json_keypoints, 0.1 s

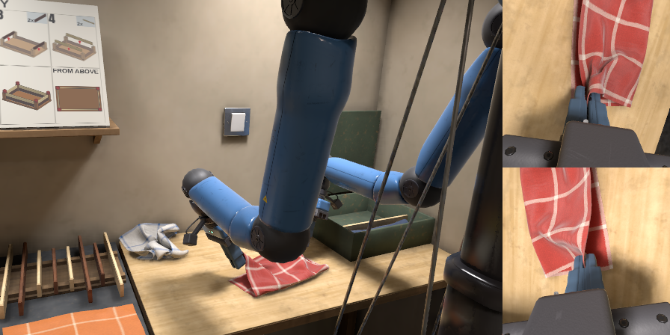R 465 -65 51, -27 37 -89, 95 22 -20, 2. L 425 154 51, -13 -43 -89, -97 -13 20, 6. Base. Camera -424 577 549, 85 -45 -26, -45 -89 5
{"right": {"points": [497.7, -108.6, 157.7, 454.8, -67.2, 53.0, 475.7, -62.3, 48.6]}, "left": {"points": [440.5, 205.8, 158.2, 412.9, 152.4, 53.5, 438.0, 155.8, 48.4]}, "base": [0.0, 0.0, 0.000]}

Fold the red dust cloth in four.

{"right": {"points": [507.1, -107.3, 146.6, 462.3, -66.4, 42.7, 481.3, -62.0, 38.1]}, "left": {"points": [451.5, 207.7, 147.0, 423.2, 154.3, 42.8, 443.0, 156.8, 38.2]}, "base": [0.0, 0.1, 0.000]}
